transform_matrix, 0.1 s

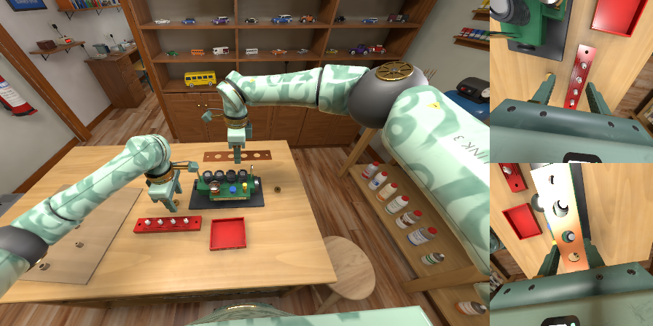R 533 -7 216, 0 0 -100, 100 -3 0, 45. L 427 201 127, 0 0 -100, -100 2 0, 58. Base. Camera 128 -5 591, 69 -5 -72, -7 -100 0
right matrix: 0.026 1.000 0.000 0.533 1.000 -0.026 0.004 -0.007 0.004 0.000 -1.000 0.216; gripper: 0.045
left matrix: -0.025 -1.000 -0.004 0.427 -1.000 0.025 0.003 0.201 -0.002 0.004 -1.000 0.127; gripper: 0.058
base: 0.000 0.000 0.000

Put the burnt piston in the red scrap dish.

right matrix: 0.027 1.000 -0.005 0.531 1.000 -0.027 0.002 -0.059 0.002 -0.005 -1.000 0.221; gripper: 0.035
left matrix: -0.025 -1.000 -0.002 0.450 -1.000 0.025 0.003 0.159 -0.002 0.002 -1.000 0.147; gripper: 0.055
